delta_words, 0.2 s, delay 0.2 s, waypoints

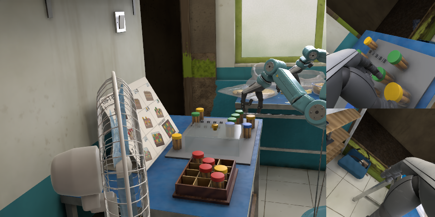R 680 431 1720, 5 100 -2, -91 6 41, 96, tips 15 -12 123, 21 106 124, 4 106 125. L 369 420 1359, 0 100 0, 80 0 -60, 33, tips 15 -13 124, 15 -80 126, 6 -43 74. Base. Camera 1300, -2 28 96, 100 6 0

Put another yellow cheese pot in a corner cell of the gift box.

R tipaway 0 L left 1 down 29 tipaway 0 close 9t500494500i500508500m500500500 B500501500
